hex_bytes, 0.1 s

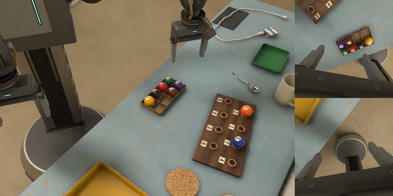R -323 559 436, 0 100 0, -96 0 -28, 110. L 132 563 691, 0 100 -1, -97 0 -25, 89. Camera 1554, 0 75 67, 100 0 0

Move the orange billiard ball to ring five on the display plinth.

8008008008008008000008947358547F783D8C7485
